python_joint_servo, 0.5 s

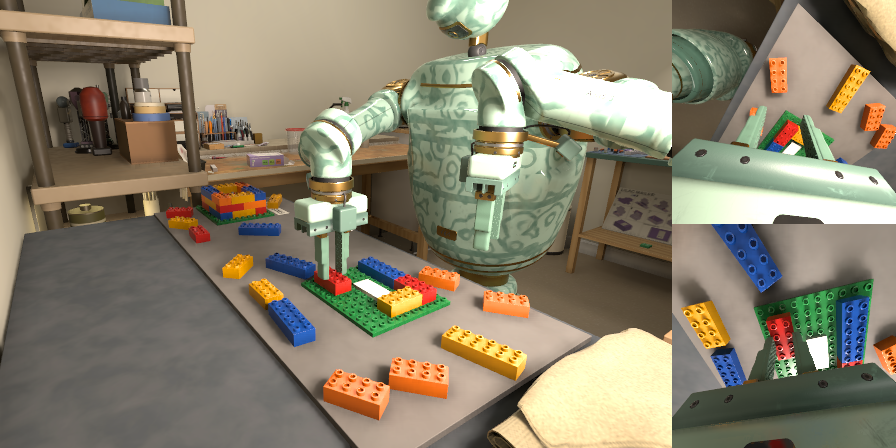R joints 84 -10 -69 61 107 -126 18, 533 87 51, -1 0 -100, -100 -3 1, 24. L joints 83 64 -61 137 139 -130 51, 374 257 128, 1 0 -100, 92 38 0, 48. Torso joints 229. Base. Camera 868 601 323, -53 -79 -30, -83 55 0
right.servo_j([1.468, -0.170, -1.208, 1.071, 1.860, -2.193, 0.307])
right.gripper.move(0.024)
left.servo_j([1.448, 1.123, -1.058, 2.394, 2.434, -2.277, 0.885])
left.gripper.move(0.048)
torso.move(0.229)
base.move(0.000, 0.000, 0.000)

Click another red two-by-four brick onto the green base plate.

right.servo_j([1.444, -0.178, -1.207, 1.040, 1.812, -2.158, 0.261])
right.gripper.move(0.000)
left.servo_j([1.448, 1.122, -1.058, 2.389, 2.434, -2.278, 0.881])
